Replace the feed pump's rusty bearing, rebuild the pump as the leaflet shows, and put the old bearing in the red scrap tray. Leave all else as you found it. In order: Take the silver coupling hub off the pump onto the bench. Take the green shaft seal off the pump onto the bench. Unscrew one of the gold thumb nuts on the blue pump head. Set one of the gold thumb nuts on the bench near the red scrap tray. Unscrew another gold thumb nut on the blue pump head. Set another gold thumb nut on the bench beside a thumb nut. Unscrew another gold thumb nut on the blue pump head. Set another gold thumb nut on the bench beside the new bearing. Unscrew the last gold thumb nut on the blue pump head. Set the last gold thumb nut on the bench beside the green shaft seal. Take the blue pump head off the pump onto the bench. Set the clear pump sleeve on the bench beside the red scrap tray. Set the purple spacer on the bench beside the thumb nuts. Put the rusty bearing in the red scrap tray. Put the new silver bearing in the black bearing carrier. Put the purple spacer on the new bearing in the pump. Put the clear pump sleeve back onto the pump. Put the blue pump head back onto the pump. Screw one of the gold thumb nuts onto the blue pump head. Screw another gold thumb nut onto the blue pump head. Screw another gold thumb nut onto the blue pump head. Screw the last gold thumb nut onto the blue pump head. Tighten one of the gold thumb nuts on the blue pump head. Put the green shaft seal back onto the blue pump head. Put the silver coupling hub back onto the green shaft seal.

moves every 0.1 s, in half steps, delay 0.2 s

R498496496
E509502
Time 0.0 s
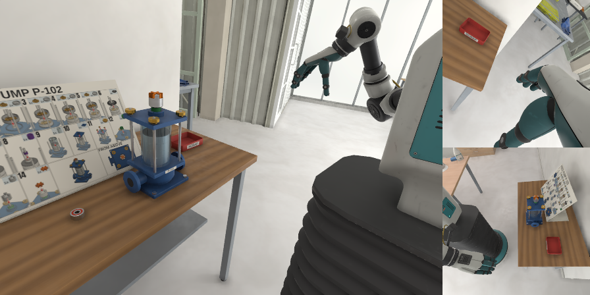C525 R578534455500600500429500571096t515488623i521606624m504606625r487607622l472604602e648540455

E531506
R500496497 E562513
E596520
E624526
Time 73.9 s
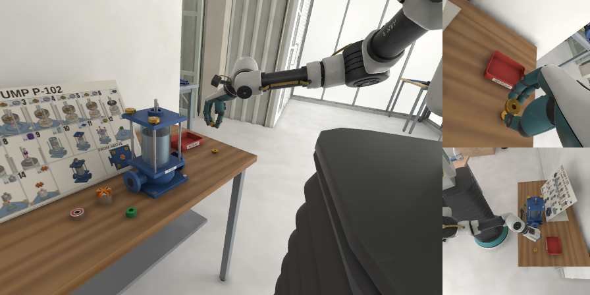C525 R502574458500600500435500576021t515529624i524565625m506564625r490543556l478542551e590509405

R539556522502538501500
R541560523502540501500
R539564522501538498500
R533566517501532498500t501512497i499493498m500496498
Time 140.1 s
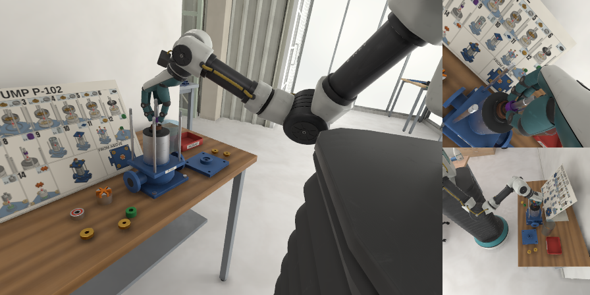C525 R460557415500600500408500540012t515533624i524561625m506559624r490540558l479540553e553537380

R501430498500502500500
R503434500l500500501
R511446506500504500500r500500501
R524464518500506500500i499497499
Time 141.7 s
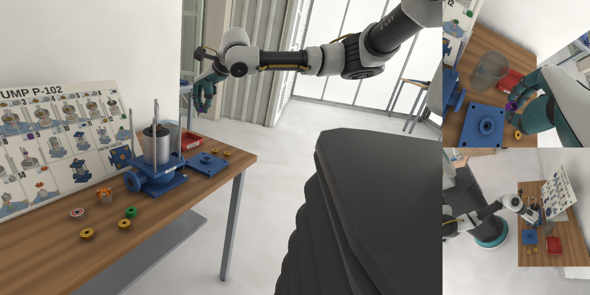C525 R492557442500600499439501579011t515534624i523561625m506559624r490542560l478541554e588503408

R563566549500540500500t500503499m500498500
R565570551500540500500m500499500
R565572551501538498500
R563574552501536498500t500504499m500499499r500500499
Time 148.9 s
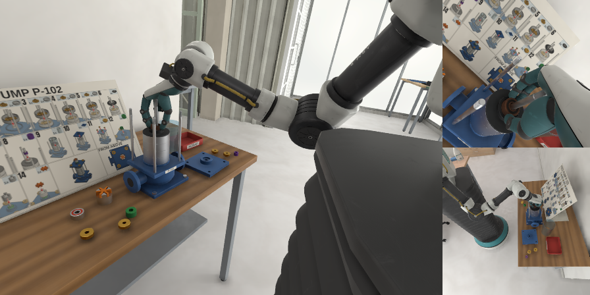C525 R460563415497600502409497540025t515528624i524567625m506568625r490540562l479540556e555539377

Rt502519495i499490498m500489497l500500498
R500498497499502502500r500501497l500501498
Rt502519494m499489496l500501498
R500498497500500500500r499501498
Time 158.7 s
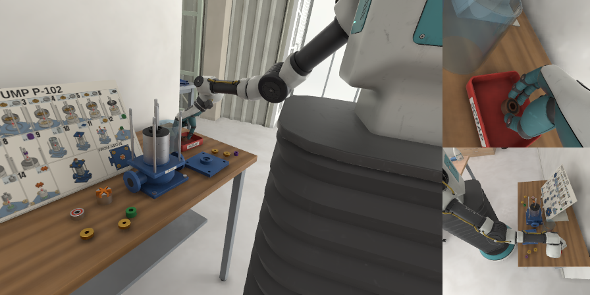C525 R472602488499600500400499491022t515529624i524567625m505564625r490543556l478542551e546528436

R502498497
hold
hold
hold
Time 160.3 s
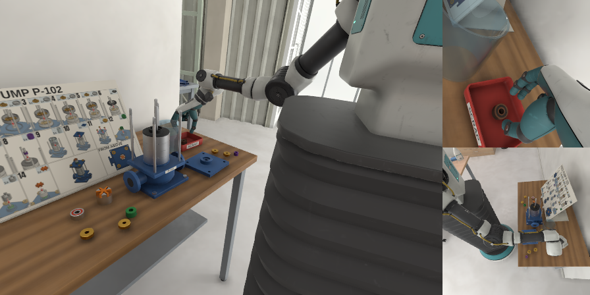C525 R472592487499600500400499495042t515519624i524575625m507576625r490540564l479539556e552531436

R503390478500530500500
R503390478498534499500l500500502
R503392478498534499500
R501392477498534499500l501500501
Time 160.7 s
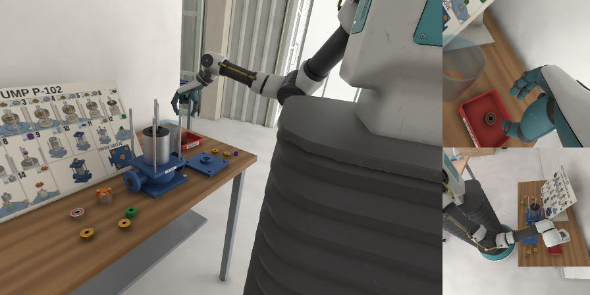C525 R472571483499600501401499513042t515518624i524575625m507575625r490540566l478539558e562533437

R501396477500532500500
R502400479500530500500
R502412479500524500500
R502424482498518499500
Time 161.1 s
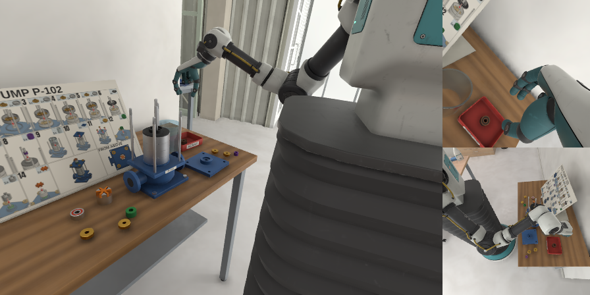C525 R472550479499600501407499536042t515518624i524575625m507575625r490540566l479539559e563532439

R500436486498512499500
R501450488500508500500
R501464491500504500500
R502474494
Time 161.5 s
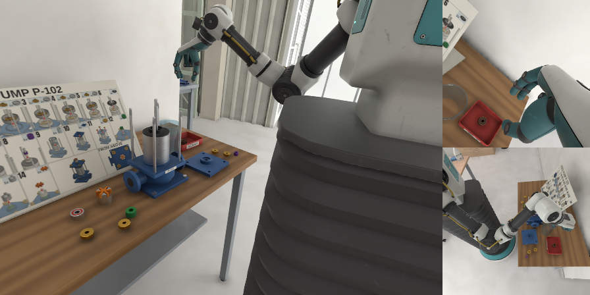C525 R473536476499600500412499547042t515518624i524575625m507575625r490540566l479539559e558531439

R501486496500502500500
R501494496
R501496496
hold
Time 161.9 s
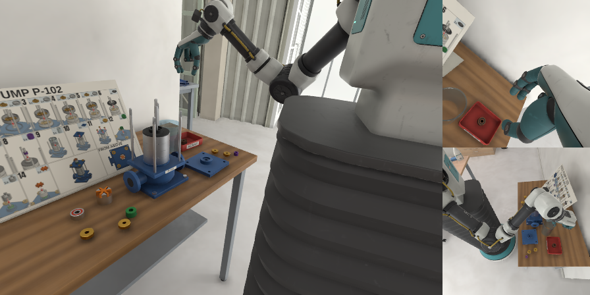C525 R473533476499600500413499549042t515518624i524575625m507575625r490540566l479539559e556530439

hold
B499503501
B498511503
B495522505
B492534508
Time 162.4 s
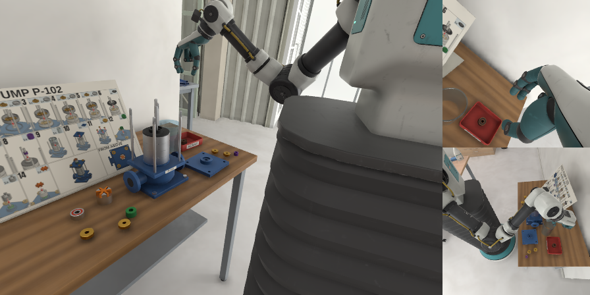C525 R473533475499600500413499548042t515518624i524575625m507575625r490540566l479539559e555530439

B490544510
B489551512
B488554513
B487555514
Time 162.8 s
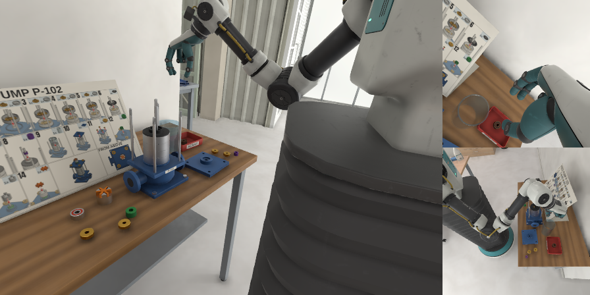C525 R468532456499600500411499546042t515518624i524575625m507575625r490540566l479539559e552530424

B488552513
B489547511
B490540509
B493529507
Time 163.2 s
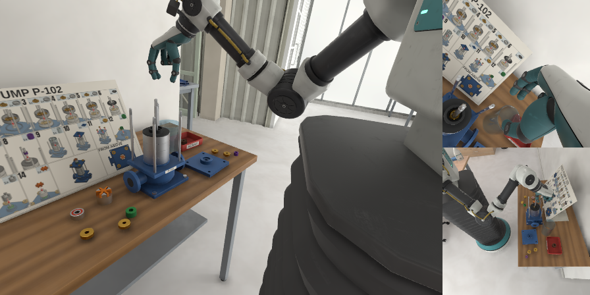C525 R462532429499600500410499543042t515518624i524575625m507575625r490540566l479539559e547530401

B496518505
hold
hold
hold
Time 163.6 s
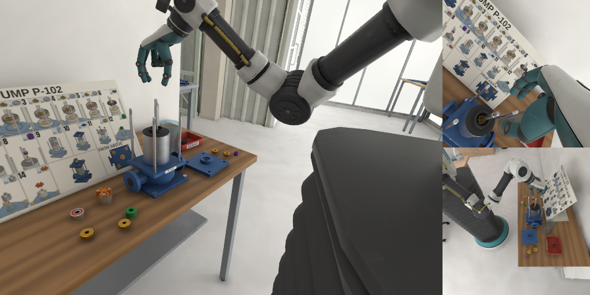C525 R459532415499600501409499541042t515518624i524575625m507575625r490540566l479539559e545529388

hold
hold
hold
hold
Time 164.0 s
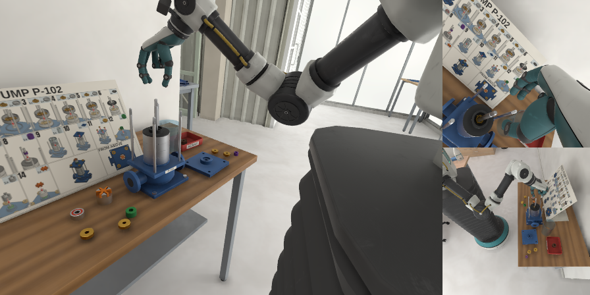C525 R459533417499600500409499541042t515518624i524575625m507575625r490540566l479539559e545530387

hold
hold
R495504491
R488512477500498500500
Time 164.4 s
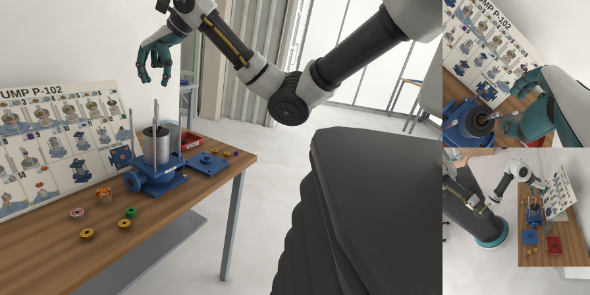C525 R459532416499600500409499541042t515518624i524575625m507575625r490540566l479539559e545530387

R478522464500494500500
R470532455500492500500
R463544444500488500500
R456554436500486500500
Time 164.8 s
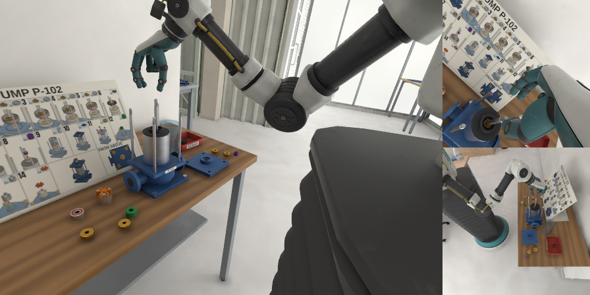C525 R456536412499600500408499539042t515518624i524575625m507575625r490540566l479539559e542532383

R453560431502484501500
R450564429502480501500
R453566428501478498500
R451566430500478500500
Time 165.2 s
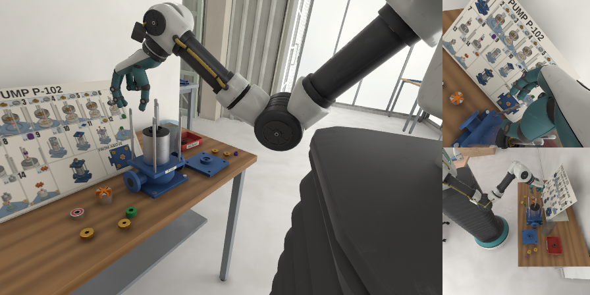C525 R447548399499600500404499529042t515518624i524575625m507575625r490540566l479539559e535538368

R451570430500478500500
R454572432500478500500
R456574434502478501500
R456574436502480501500
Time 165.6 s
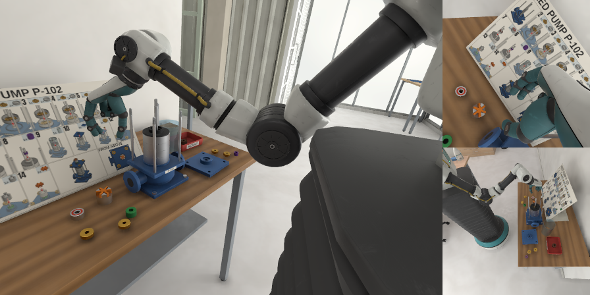C525 R437563385500600500401500514042t515518624i524575625m507575625r490540566l479539559e530540355

R460574442500482500500
R465574448499484502500
R474572459500486503500
R482564468502490501500
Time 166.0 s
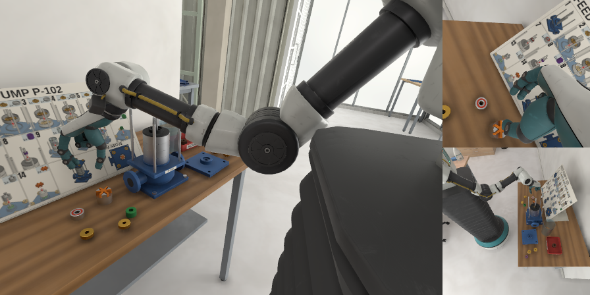C525 R428578373501600500400501499042t515518624i524575625m507575625r490540566l479539559e525539346

R489554481502494501500
R494544488500496500500
R499530494
R500518497
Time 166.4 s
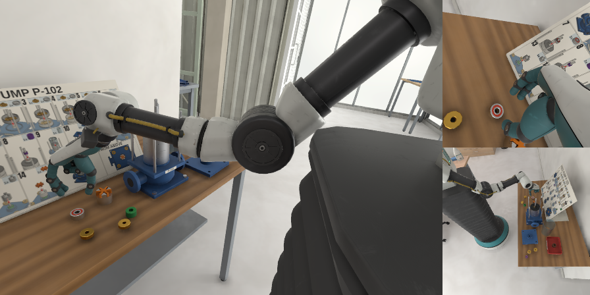C525 R424591368501600500400501493042t515518624i524575625m507575625r490540566l479539559e522538342

R501508498
hold
hold
R501510498
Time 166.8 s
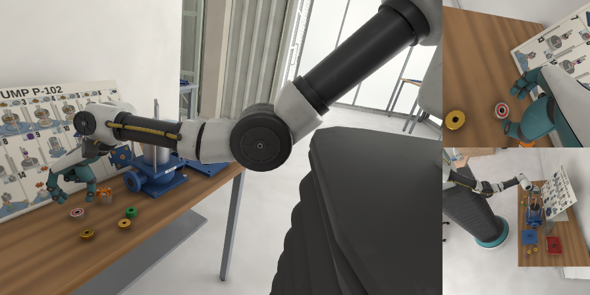C525 R424596368500600500400500492042t515518624i524575625m507575625r490540566l479539559e521537343

R500524497
R498536499500500503500
R498540499
R501534498
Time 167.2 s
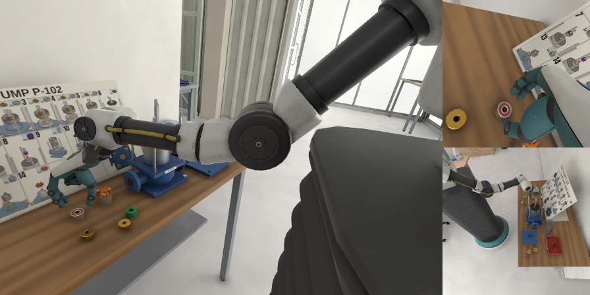C525 R424599368500600500400500492042t515518624i524575625m507575625r490540566l479539559e520536343

R501520498
R501508498
hold
hold
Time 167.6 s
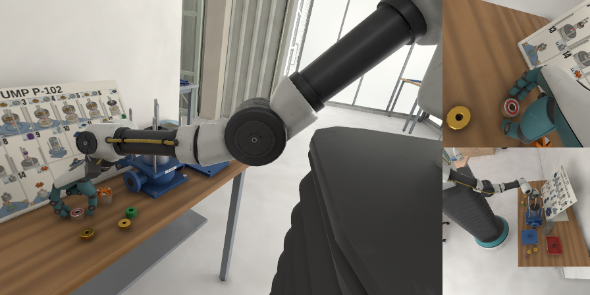C525 R423606368499600500400499492042t515518624i524575625m507575625r490540566l479539559e519535344

hold
R503496497500498500500t500511500i500488500m500489500
hold
R501496498500500500500t500511500i499489500m500488500
R501496498500502500500t500499500i499498499m500495500
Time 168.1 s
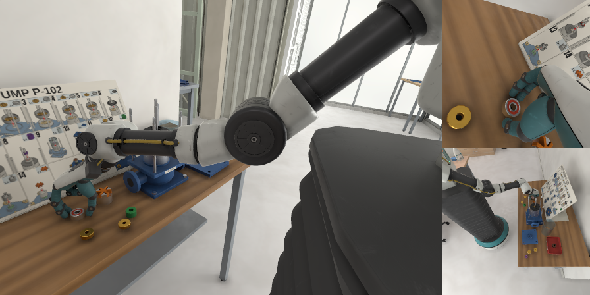C525 R423606368499600500400499492030t515524624i524568626m507569625r490540566l479539559e518535344

Rt500503499i499497499m499499499
Rt501510497i499495498m499498498r500500497l500500498
R501498498500498500500t501512497
Rt501510498r500500497l501500497
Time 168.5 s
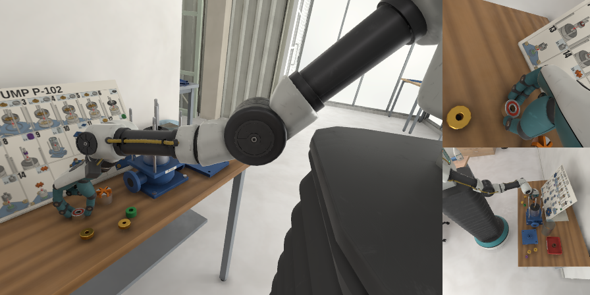C525 R423606368499600500400499492024t515525624i524565625m506564625r490540566l479539559e518535344

R501496498t501510498i499494499m500496499r500500497
R501494498r500500497l501501498
R501484498r500500497l500500498
R501468498500502500500t500511497i499493498r500500497l500500498
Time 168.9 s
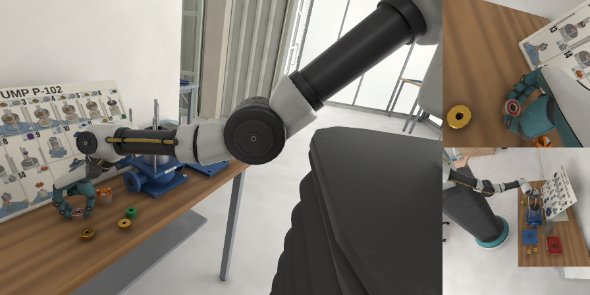C525 R423606368499600500400499491023t515527624i524565625m506565625r490540562l479539556e518535344

R504448501l500500498
R509432505500504500500m500495498r500501498l500501498
R516418518501508498500r500501498l500501498
R526408529501512498500t501513497i499493498m500494498
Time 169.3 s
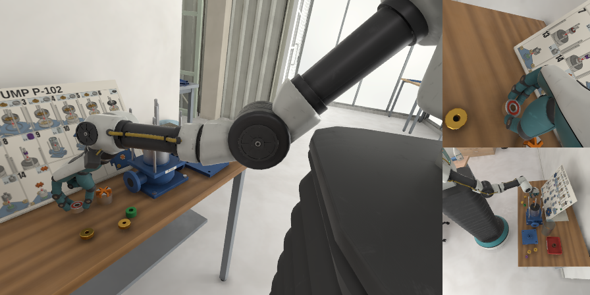C525 R424599368499600500400499492023t514527624i524564626m506565625r490540559l479540553e520536343

R534402540500516500500i499492498r500501499l500501499
R539404547500516500500
R543406552500518500500r499501499l500501499
R543408555500520497500
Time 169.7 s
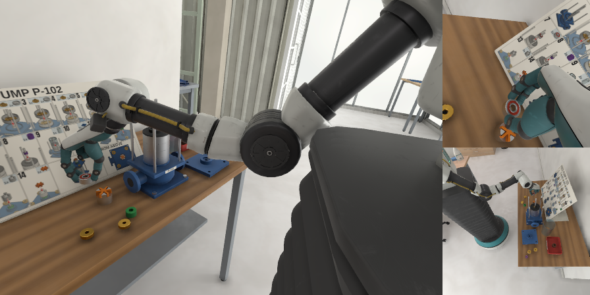C525 R429582375499600500400499502022t514527624i524564626m506564625r490541557l478541552e526540345

R546410555500522497500
R546410558500522500500t502514497r500502499
R549414560500520500500
R551414561498520499500
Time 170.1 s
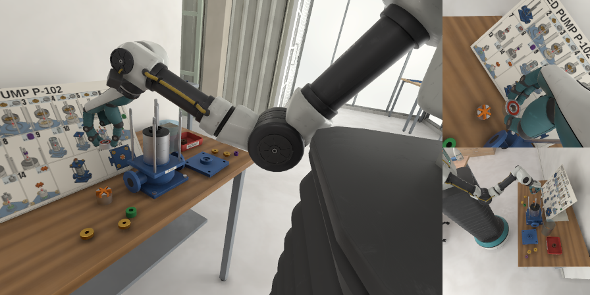C525 R438564386500600500401500516022t514527624i524564626m506564625r490542556l478542551e530541352

R552418563500520497500
R552420563501520498500
R550428559500516500500
R546438555500512500500
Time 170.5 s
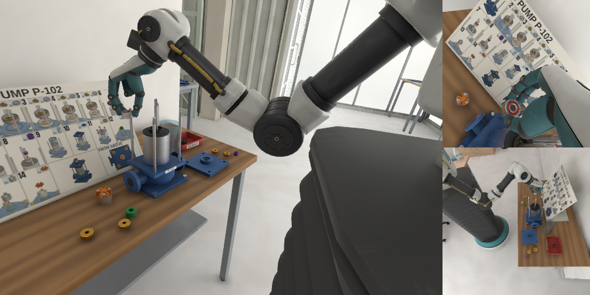C525 R448548399500600500404500530022t515527624i524564626m506564625r490543555l478542551e534539365

R541452548500510500500
R534464540498508499500
R529482531500506497500
R521498522501504498500
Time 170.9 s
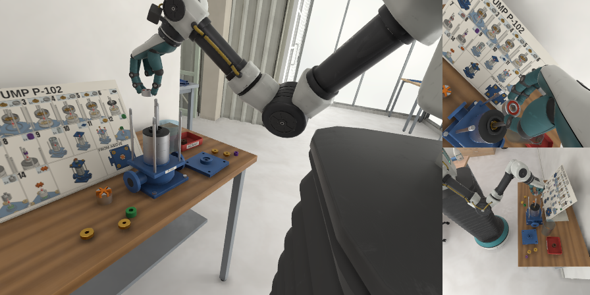C525 R457537410500600500407500538022t515527624i524564626m506564625r490543555l478542551e541534379

R512510510
R505512504
R501510498
hold
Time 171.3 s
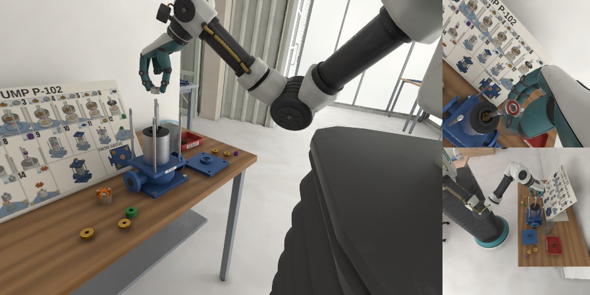C525 R460537415500600500408500540022t515527624i524564626m506564625r490543555l478542551e546532385

hold
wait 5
R499498494500500503500
R499500494499500504500
R501504496499500504500
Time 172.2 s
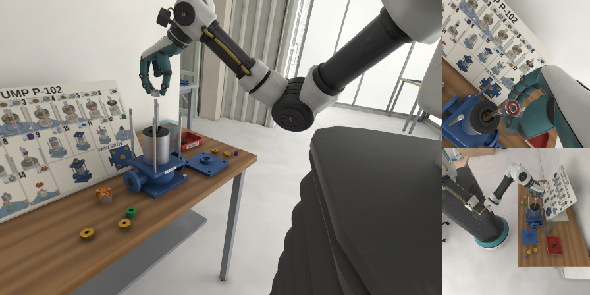C525 R460538415501600500408500540022t515527624i524564626m506564625r490543555l478542551e547532385

R500506497
R500508497
R501512496
R503518497
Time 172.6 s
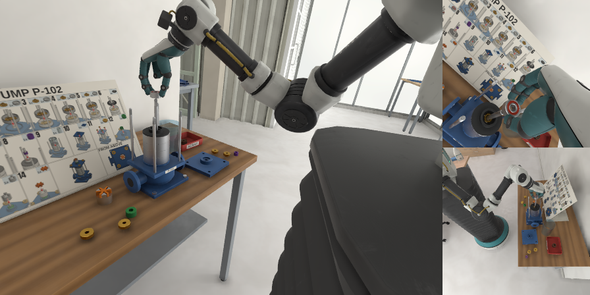C525 R460540414498600500408498540022t515527624i524564626m506564625r490543555l478542551e549533385

R501524498
R501534498
R501544496
R501550496
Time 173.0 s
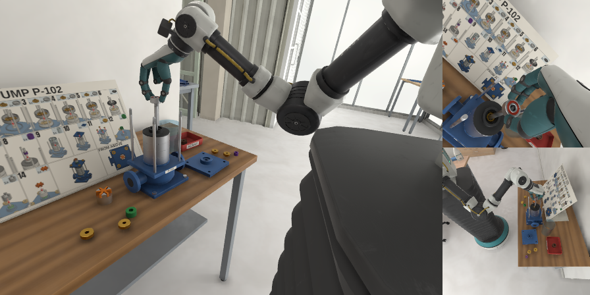C525 R460544414498600500408498540022t515527624i524564626m506564625r490543555l478542551e550534384

R500552497
R500550497
R501542496t500513496
R503530497
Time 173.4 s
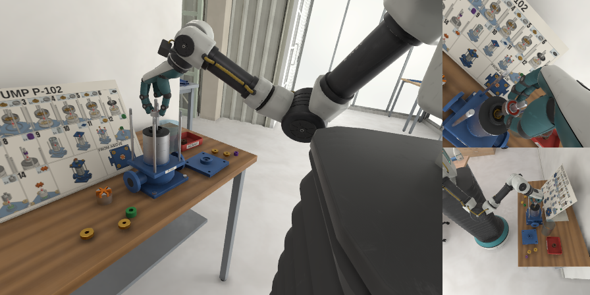C525 R460554414498600500408499540022t515527624i524564626m506564625r490543555l478542551e553537381

R501522498
R500514497
R500510497
R501504498
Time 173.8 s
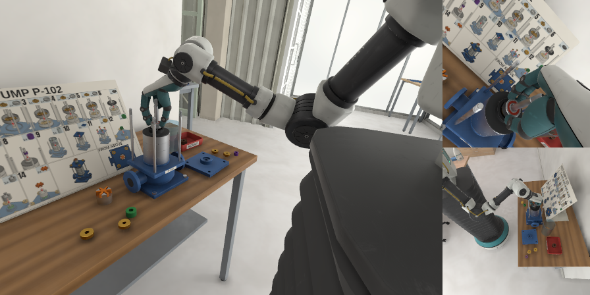C525 R460562414498600500408498540022t514527624i524564626m506565625r490543555l478542551e554539378

Rt503514497
hold
hold
Rt501507498i499497499m500497499
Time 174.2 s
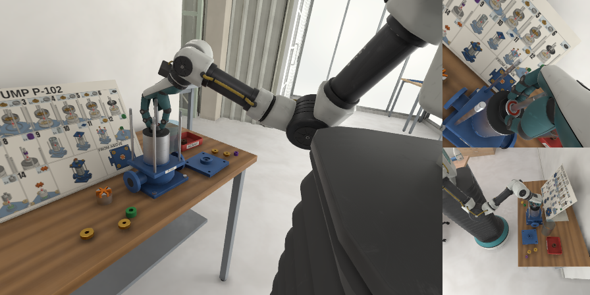C525 R460563414497600500408498540022t513527624i524563626m506564625r490543555l478542551e554540378

R503502497498498499500t499500500i499500500m500500501
Rt499498500i500502500m500502500
R503500497500502500500t500496500i500504500m500505500
R503490497t501491500i500512500m500511500r500499502l500499501
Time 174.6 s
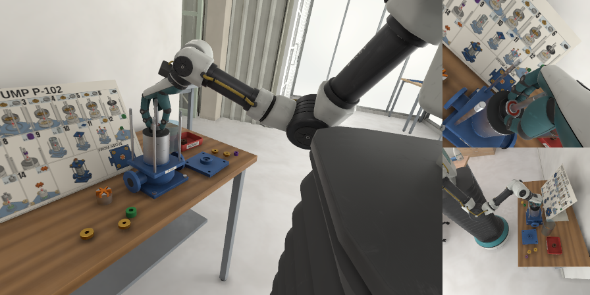C525 R460563414497600500408498540024t514526624i524564626m506564625r490543555l478542551e555540378

R500474497m500512501r500496503l501497503
R498450499t501497500i500506500r500499505l500499504
R500436497m500501500r500499504l500499503
R501426498r500500506l501500505
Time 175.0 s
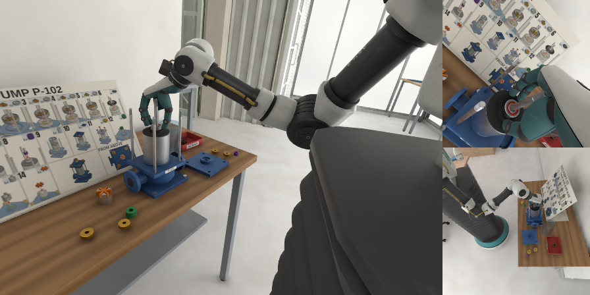C525 R460562414497600500409498540038t514519624i524572626m506572625r490542557l478541551e555539378

R501424498
R501424498r500500504l501500504
R501430498
R511444506498504499500
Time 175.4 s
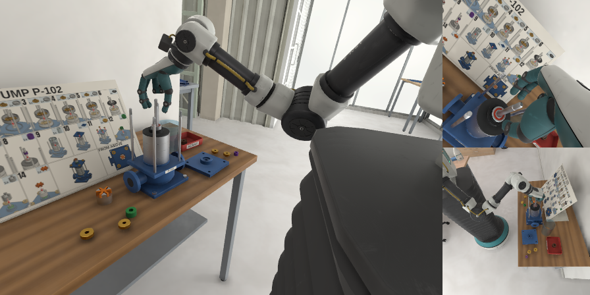C525 R460548414497600500409498540043t515518624i524576626m506576625r490540564l479539558e552536383

R521462515498508499500
R539482529500512500500
R553504540500516500500
R567524551500524500500
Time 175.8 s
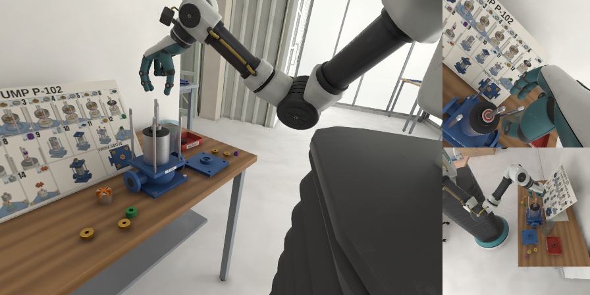C525 R462537416498600499410498543043t515518624i524576626m506576625r490540566l479539560e551531388

R572536558500530500500
R575544560500534500500
R572548558498536499500
R570552557500538497500
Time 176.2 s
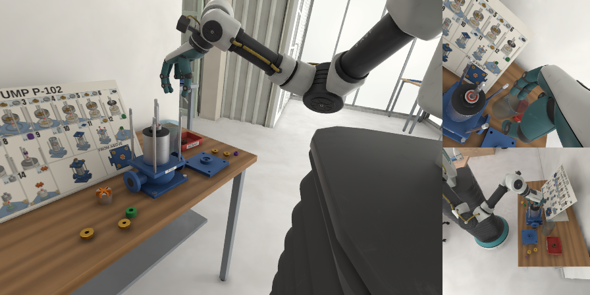C525 R474541426498600500418498557043t515518624i524576626m506576625r490540566l479539560e570522400

R565552553501538498500
R562552550500538500500
R561552552500538500500
R561552552500540500500
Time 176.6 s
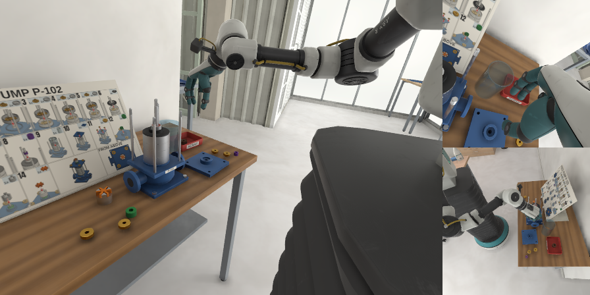C525 R487551437498600500432499573043t515518624i524576626m506576625r490540566l479539560e586506408

R562554550501540498500
R562556550500540497500
R562560550500538497500
R564562552500538500500
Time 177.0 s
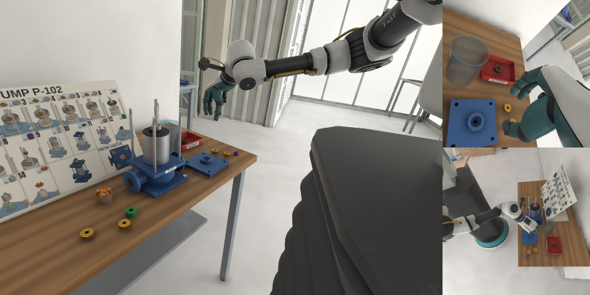C525 R501563449498600500457499591043t515518624i524576626m506576625r490540566l479539560e591500409

R564564552500536500500
R565566553501534498500
R559562548501530498500
R551558542501526498500
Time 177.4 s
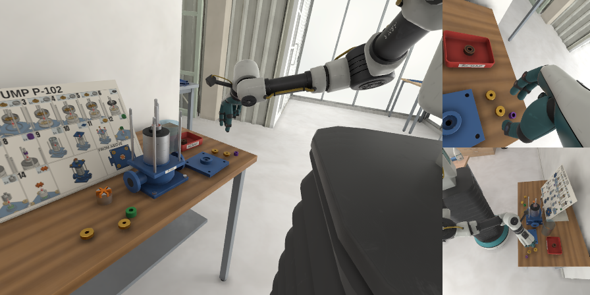C525 R514576460499600500483500599042t515518624i524576626m506576625r490540566l479539560e592510404

R542552534501520498500
R532544524501514498500
R523536516503508500500
R512528507502504501500
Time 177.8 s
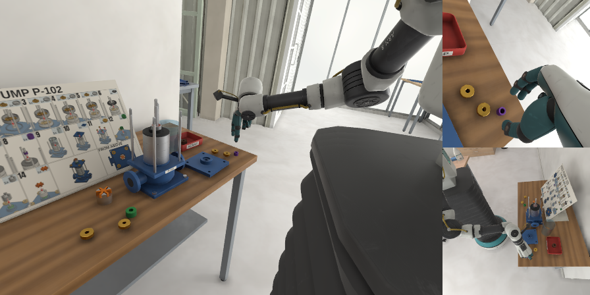C525 R524589470500600500501500600042t515518624i524576626m506575625r490540566l479539560e589520399

R504520501
R498508499
hold
hold
